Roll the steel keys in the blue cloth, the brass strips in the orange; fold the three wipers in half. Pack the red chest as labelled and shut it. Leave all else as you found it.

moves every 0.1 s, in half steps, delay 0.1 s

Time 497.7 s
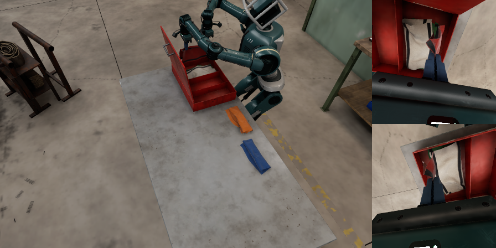C551 R531775649500600500533500406002e552733719 L494775636500600500466500594002e536737575

B506485500
B504489500
B503492500
B502495500
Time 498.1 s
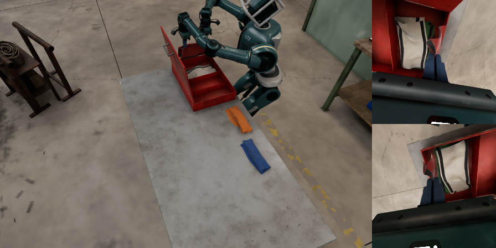C551 R529775653500600500533500406002e550733725 L492775640500600500466500594002e534737581

hold
hold
hold
hold
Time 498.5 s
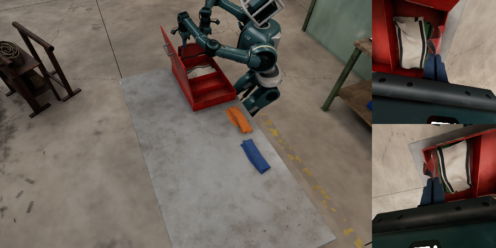C551 R529775654500600500533500406002e550733725 L492775641500600500466500594002e534737581

hold
hold
hold
hold
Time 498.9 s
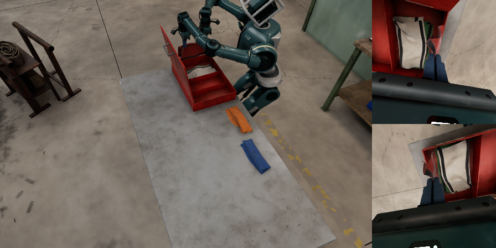C551 R529775654500600500533500406002e550733725 L492775641500600500466500594002e534737581

hold
hold
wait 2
R506506486502500500500 L506506486502500500500
R510514472504500502500 L510514472504500502500
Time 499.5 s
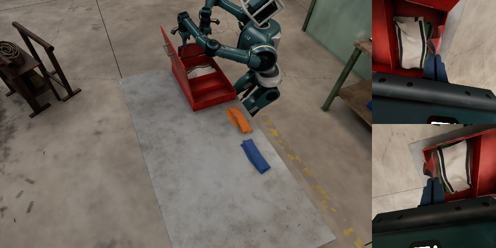C551 R529775653500600501533500406002e549733724 L492775640500600500467500594002e533738579

R508518472504500502500 L508518470504500502500
R506522482504500502500 L506520482504502500500
R504528494504500502500 L504528494504502500500
R500532498504500502500 L502532498506500502500
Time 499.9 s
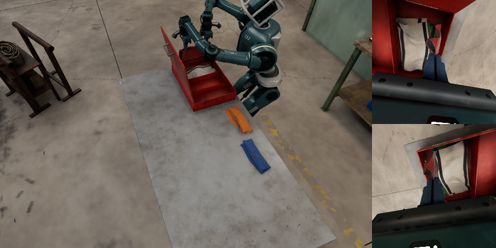C551 R531780648498600504533505406002e546734720 L494780636499600504467496594002e532742571

R500536500506500502500 L500538500506500502500
R500540502506500502500 L498540502506500502500
R500540502506500502500 L498540502506500502500
R500536502506500502500 L500536502506500502500
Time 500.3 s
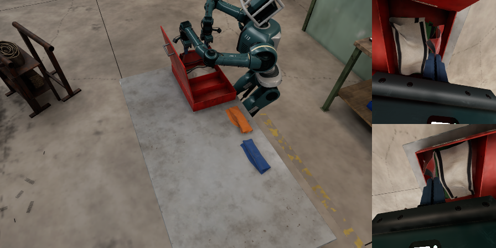C551 R530789649497600509533509406002e544737718 L493789636497600508467491594002e531747567

R500532500506500502500 L502532502506500502500
R500530500506500502500 L500528500506500502500
R500526500506500502500 L498526498506500502500
R500520500506500502500 L500522500508500502500e500510484
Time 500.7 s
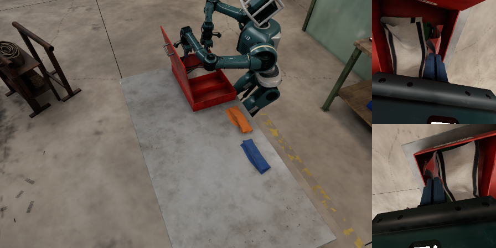C551 R530796649495599513533514407002e543739716 L493795636496599513467486593002e531752564

R502516496506500504500 L502516496508500502500
R504512490506500504500 L504510490508500504500
R506508484508500502500 L506508482508500504500
R508506478508500502500 L508508478506500502500
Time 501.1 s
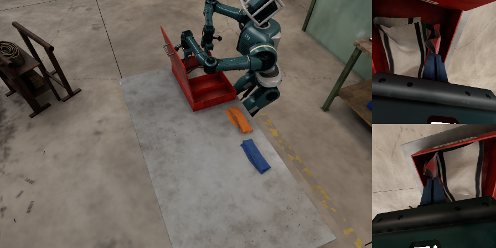C551 R531798647493598518533519408002e540740712 L494798634493598519468480592002e532754557

R510506476508500502500e486492460 L508508476506500502500
R508508476508500502500e488490464 L508506476508500502500
R508510476506500504500 L510508476508500502500
R508510476506502504500 L510512476506500502500
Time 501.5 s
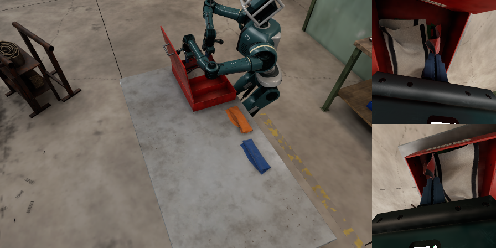C551 R533800642492597523533525409002e538738703 L496800629492597523468475591002e533757549

R508512476508500502500 L508512476506500502500
R510514476508500502500 L508514476508500502500
R508516476506500502500 L508516476508500502500
R508516478506500502500 L508516478508500502500
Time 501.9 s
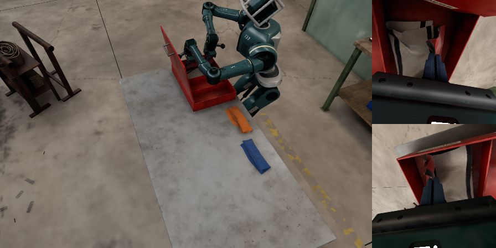C551 R535803636490595529532531410002e535739694 L498803623490595529468469590002e536761540

R508516480506500502500 L508516480506502502500
R508516480504500502500 L508516480504500502500
R508518482504500502500 L508516482504500502500
R506518482504500502500 L506518482504500502500
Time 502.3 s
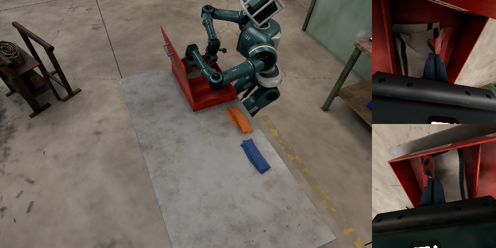C551 R537807632489594533531535412002e534741687 L500807619489594533469465589002e539764534

R506518482504500502500 L506520482504500502500
R506522484504500502500 L506522482504500502500
R506524484504500502500 L506524482504500502500
R506526484504500502500 L506526484506500502500
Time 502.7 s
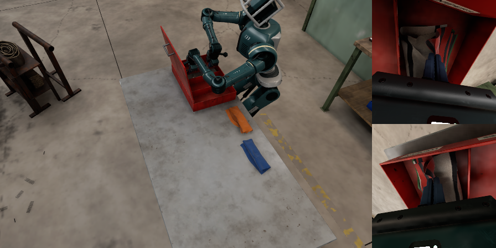C551 R538812628487593536531538413002e533744681 L501812615487593536469462587002e542767529

R508530484504500502500 L506530486e516510478
R506530486504500502500 L506530486504500500500
R504518492 L504520492
hold
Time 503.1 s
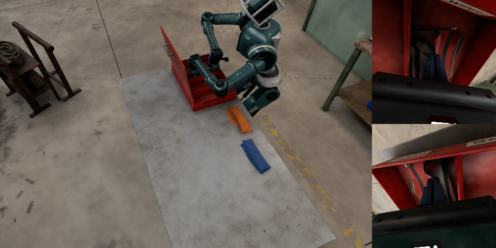C551 R539817625486591538530541414002e533747675 L502817612487591538469460586002e545769525

R500500500
hold
hold
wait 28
R502510496 L504508494
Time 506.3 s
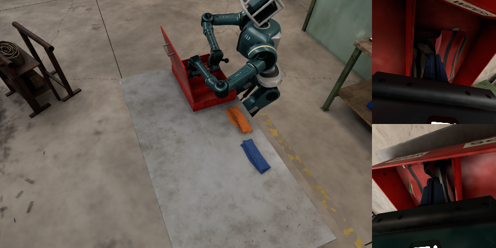C551 R539817625486591538530540414002e533747675 L502817612487591538470460586002e545769525

R504516490500500500510 L506516490500500500510
R504512492500500498507 L502512492498500500507
R502502498498500498507 L500504498496500500514
R500498502496500498500 L498498502496500500500
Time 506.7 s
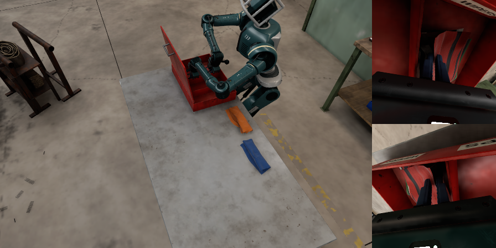C551 R540820623487592538530540414008e533749674 L503820610487592537470460587008e546770525

R498496502494500498508 L500496502496500498506
R500488498490500496500 L500488500490500496500
R502478496484500496500 L502478496484500494500
R504468496482500494500 L504468494484500494500
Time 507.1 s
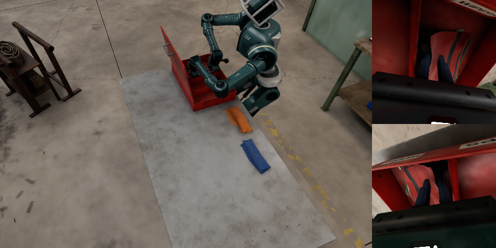C551 R540817623489595530531532411017e533748679 L503817610489595530469468589017e543767528

R504462496482500494500 L504462494484500494500
R502458498482500494500 L502458498480500494500
R500458502480500492500e505482546 L500456504478500492500
R498454508480500492500 L498454510478500492500
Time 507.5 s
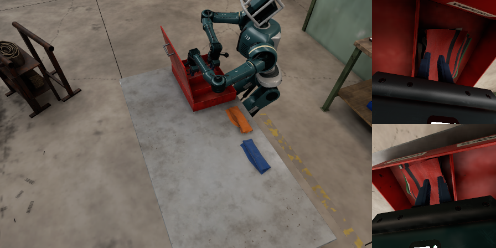C551 R540809623493598518533519407017e534745689 L503809610493598518468481593017e539760534

R498454512482500492500 L498454512480500492500
R500472508488500494500 L500470508
R500492504 L500490502496500498500
R500500500500500500500
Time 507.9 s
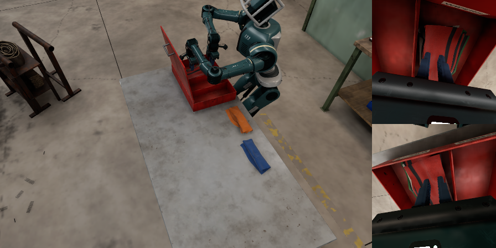C551 R540801625498600506533507406017e535743696 L503801612498600507467493594017e535755541

hold
R500498504 L504498498500498500505
R498484518498500500500 L518488478498488500500
R494470536496500498503 L533476456496478498508
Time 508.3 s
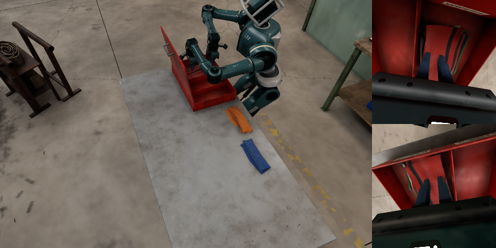C551 R540800626497600506533506406017e536743698 L505800610498600506463494593022e536755539

R495466546494500498500 L541472445496474496500
R495468546494500498500 L543474443494474496504
R495474546494500498500 L545480443494474496500e525482450
R495478546496500498500 L545486441494472496505
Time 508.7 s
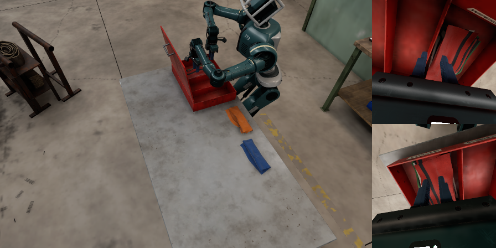C551 R538793637499600501533501406020e540741711 L514795597499600502445498584030e541752527

R497480546498504498500 L545494441496470498500
R495482546500506498500 L547498441498470498504
R495486548500506500500 L547500439500470498500
R495486550500506500500 L547500439500470498504
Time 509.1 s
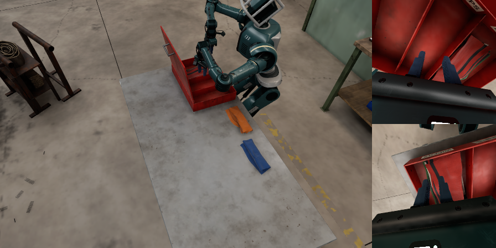C551 R538789646500600500531500405020e546741722 L523794586500600500430500571039e550751515

R497486550500506500500 L547500439500470500500
R495488550502506500500e533492544 L547500437500470500505
R495490550502506500500 L547500437500470498500
R497490548500508500500 L547500437498470498504
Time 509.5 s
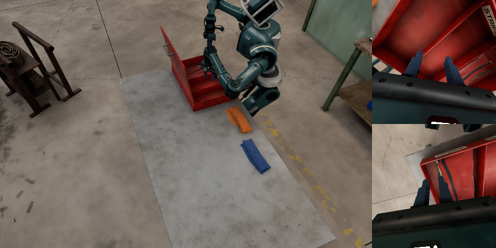C551 R536787657499600500526500403020e553740731 L534794572499600501415499553048e564751502

R497490548500508500500 L549500437498470498500
R495492546500506500500 L547500435500470500504
R495492544502506500500 L547500435500470500500
R497494542502506500500 L547500437500470498504
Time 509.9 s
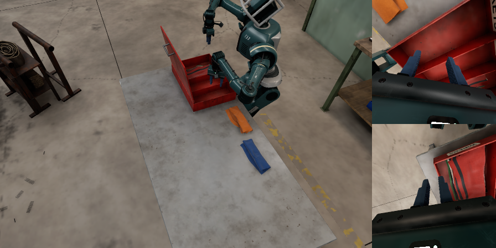C551 R535785667499600500521500402020e561741739 L545794558499600500405499531056e584751492

R496496540500506500500 L545500439500470498500
R496498538500508500500 L545500439498472500505
R496500536500508500500 L543502439498474500500
R496500534500508500500 L543506439500476498505
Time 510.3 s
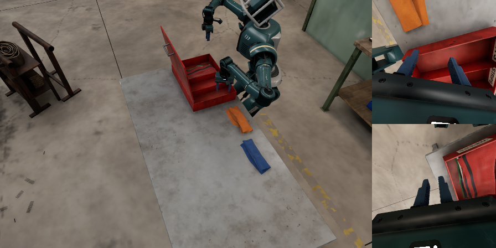C551 R535784677500600500515500401020e567742744 L556794543499600500400499507065e607749488

R496500532500508500500 L543512439500478498500
R498500530502510500500 L543516441500478500505e600498515
R498500530502510500500 L541520441498478500500e598502519
R496500528500508500500 L541524441498478500505
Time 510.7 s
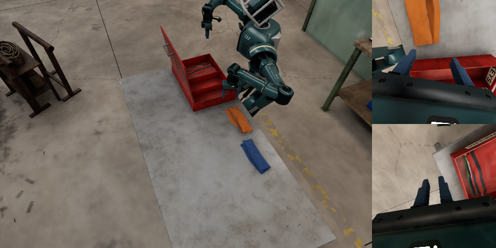C551 R534784683500600500509500400020e572743748 L564797531500600501400500492075e630748491

R496500528500508500500 L541528441500478500500
R498500526500510500500 L541530441500478500504
R498500522500510500500 L541530441498476500500
R498500520500508500500 L537528448498478500500e554496533
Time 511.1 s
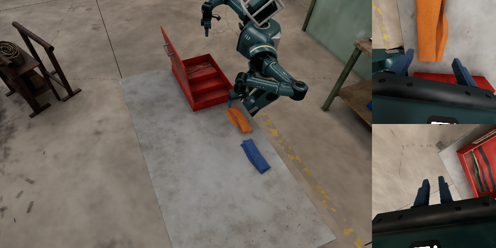C551 R534784690500600500501500400020e577744750 L575804517500600500404500472084e648746499

R498500512e510496504 L522518468500488500500e528504518
R500500504 L508506488
hold
hold
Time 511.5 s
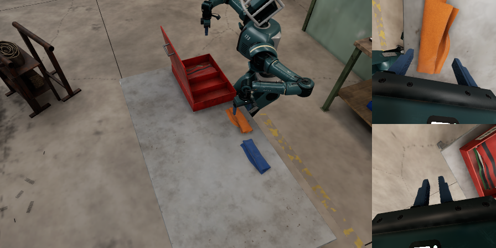C551 R533784691500600500499500400020e578744751 L578807512500600500406500467084e652747502

hold
hold
L498498502
R498498498
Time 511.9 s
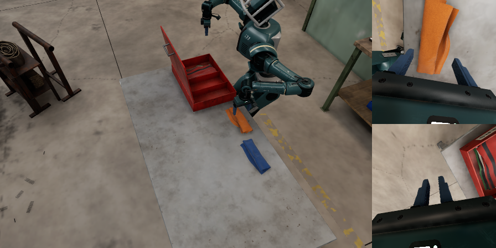C551 R533784691500600500499500400020e578744751 L578806513500600500406500467084e652747501

hold
hold
hold
E508500
E532500
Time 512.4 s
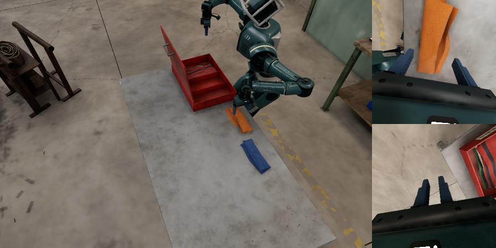C551 R533784691500600500499500400020e578744750 L578806513500600500406500467084e652747501

E565500
E595500
E611500
E609500
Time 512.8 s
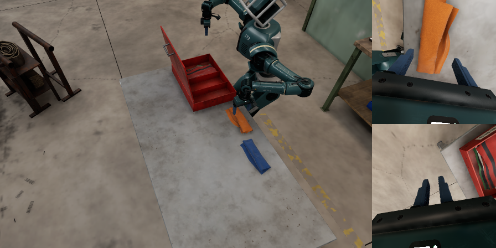C551 R533784691500600500499500400020e578744750 L578806513500600500406500467084e652747501

E587500
E553500
hold
hold
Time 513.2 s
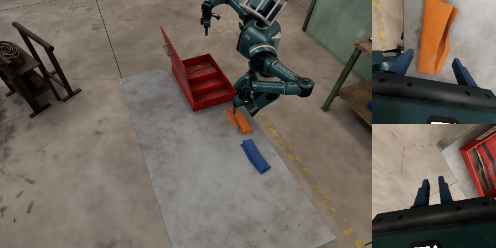C551 R533784691500600500499500400020e578744750 L578806513500600500406500467084e652747501

hold
hold
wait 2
L502528501500500500503
L503554502500500500504
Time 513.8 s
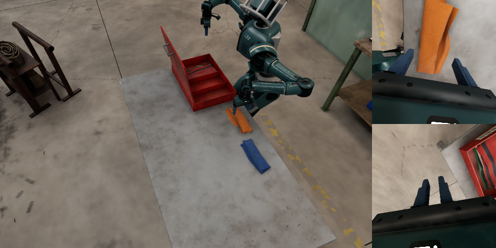C551 R533784691500600500499500400020e578744750 L578809513500600500406500467087e651746501

L503558502
L503550502
L502540501e494504495
L500532500e494506495
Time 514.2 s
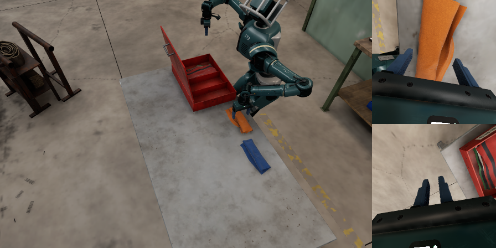C551 R533784691500600500499500400020e578744750 L578820513500600500406500467088e649746500

L500526500e491502496
L500522500e494500495
L500518500e495502496
L500514500e492500497
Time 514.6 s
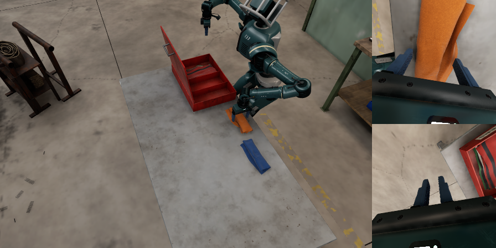C551 R533784691499600500499500400020e578744750 L578825513500600500405500467088e648746499

L500510500e494502498
L500508500
hold
hold
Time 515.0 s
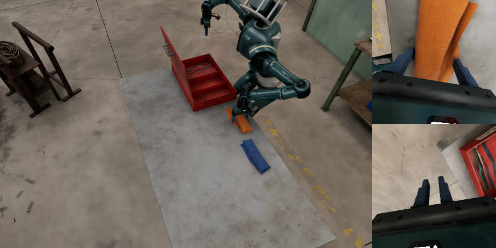C551 R533784691500600500499500400020e578744750 L578827513500600500406500467088e647746499

hold
L500502500
L502502501500500500494
hold
L503500500500500500492
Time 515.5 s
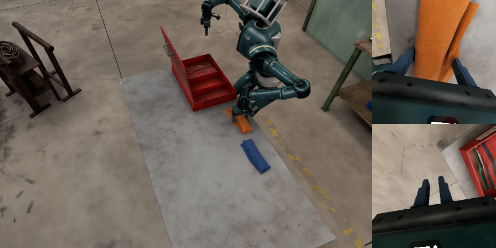C551 R533784691500600500499500400020e578744750 L578827513499600500406500467082e647746499

L504500501
L504500501500500500494
L504502501
L504502501498500499491
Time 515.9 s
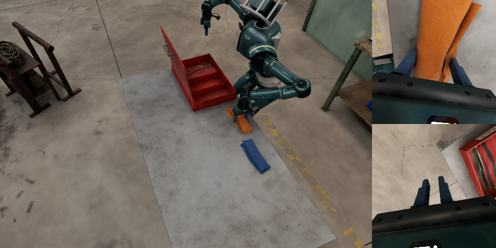C551 R533784691500600500499500400020e578744750 L579827514499600500405499467065e648746499

L504500501
L503500502501500498493
hold
L503502500
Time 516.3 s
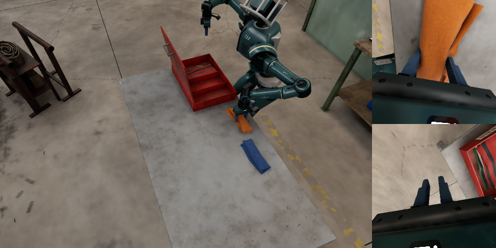C551 R533784691500600500499500400020e578744750 L580827514500600500405500467054e648746499

L503502500500500500491
hold
hold
hold
L502500501500500500491
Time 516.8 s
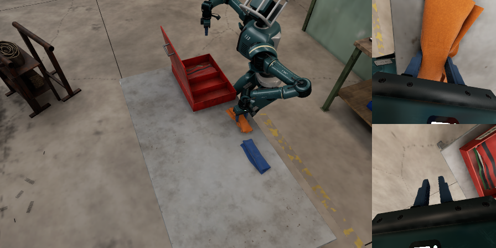C551 R533784691500600500499500400020e578744750 L580827514500600500406500467047e649746500

hold
hold
hold
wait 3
L500490500
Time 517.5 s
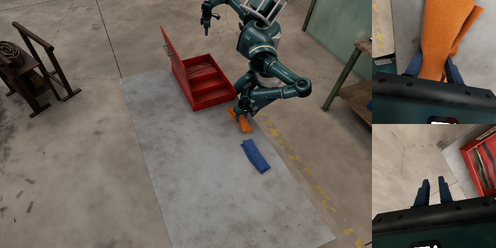C551 R533784691500600500499500400020e578744750 L580827514500600500406500467046e649746500

L500482500
L500478500
L500476500
L498470499
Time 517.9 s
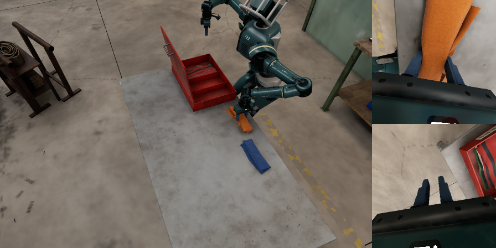C551 R533784691500600500499500400020e578744750 L580823514500600500406500467046e650745500

L497472500e506504505
L499484502e508508503
L500492500
hold
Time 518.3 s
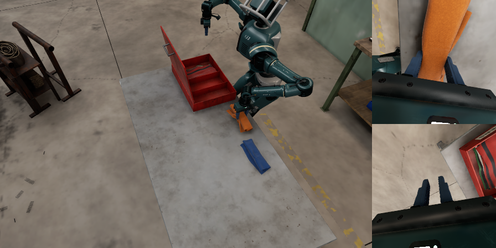C551 R533784691500600500499500400020e578744750 L580820514500600500405500467046e651746501

hold
hold
L499470502500502500500
L495444504500504500500
L495438506500506500500
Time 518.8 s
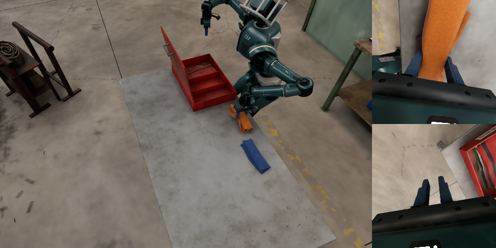C551 R533784691500600500499500400020e578744750 L580815514500600500405500469046e652745502

L494442508500506500500
L491444508500506500500e495510496
L489446512500508500500
L485450516500514500500
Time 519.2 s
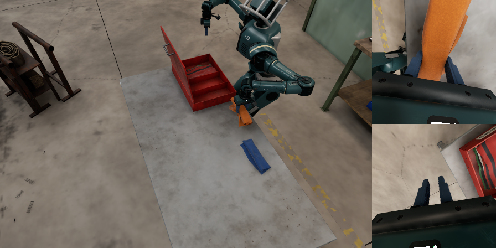C551 R533784691500600500499500400020e578744750 L578804516500600500404500473046e651746501

L484454521500520500500
L479454527500522500500
L475454533500524500500
L471456541500524500500
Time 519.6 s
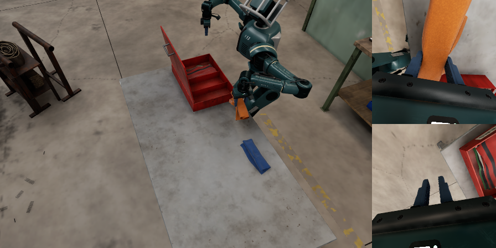C551 R533784691500600500499500400020e578744750 L574795521500600500401500488046e643746496

L469460547500522500500
L468462549500524500500
L465466549500524500500
L465472549502522501500
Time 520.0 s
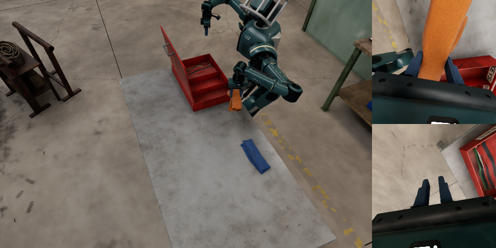C551 R533784691500600500499500400020e578744750 L567787531500600499400500506046e626747490

L465480549502524501500
L465484549500526500500
L464488551500528500500
L463488552500530500500
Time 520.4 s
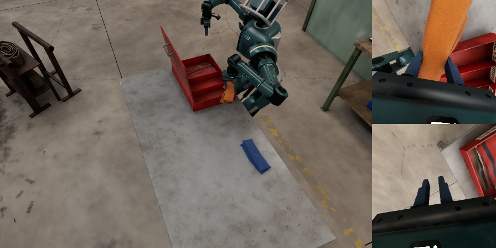C551 R533784691500600500499500400020e578744750 L559783542500600500403500525046e605748488

L460488553500532500500
L460490553500530500500
Re500502500 L459492554502530501500e412500524
L459492557502530501500e415496529
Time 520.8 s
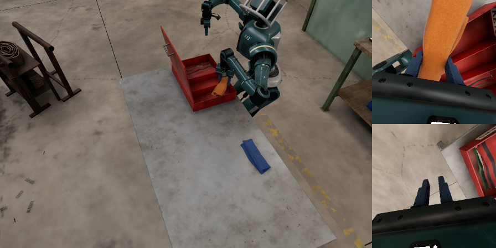C551 R533784691500600500499500400020e578744750 L550782555500600500413500549046e584749492

L459490557500530500500
L461492555500530500500
L463494552502530501500
L467494550502530501500e446488535
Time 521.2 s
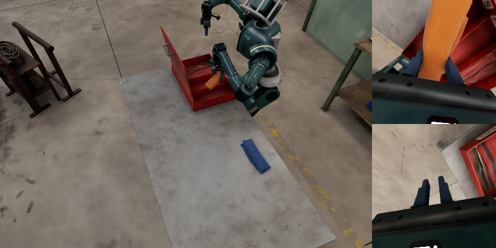C551 R533784691500600500499500400020e578744750 L541781567500600500427500568046e566750501

L468494549500530500500e451478535
L469494547500526500500e453482539
L473496545502520501500e461486535
L475498543500518503500e466482532
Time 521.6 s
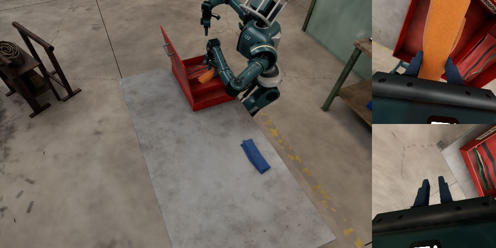C551 R533784691500600500499500400020e578744750 L534781577501600500442500581046e556746509

L475498543499518502500e465488533
L476500542500518500500e467494533
L477502540500518500500e470498533
L478502539502518501500e473500532
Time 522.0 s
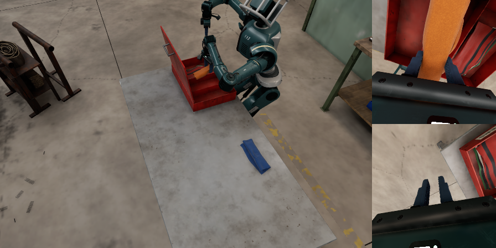C551 R533784691500600500499500400020e578744750 L529781585500600500452500588046e549744517

L479504537502518501500e475502533
L481504536500518500500e477502530
L483504532500516500500e479502532
L492500521500510500500e487498520
